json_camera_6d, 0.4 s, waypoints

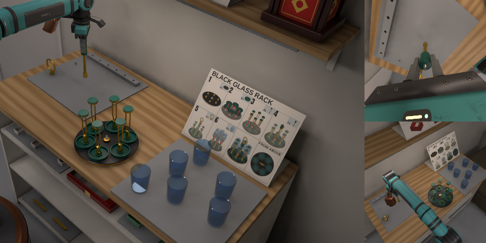R -430 -320 1673, -11 76 64, 4 65 -76, 27. Base. Camera 1064, 11 -77 -63
{"arm": {"position": [-0.430, -0.320, 1.673], "rotation": [0.993, 0.060, 0.104, 0.041, 0.646, -0.763], "gripper": 0.027}, "base": [0.000, 0.000, 0.000]}

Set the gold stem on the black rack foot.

{"arm": {"position": [-0.359, -0.223, 1.561], "rotation": [0.992, 0.046, 0.114, 0.059, 0.639, -0.767], "gripper": 0.000}, "base": [0.000, 0.000, 0.000]}
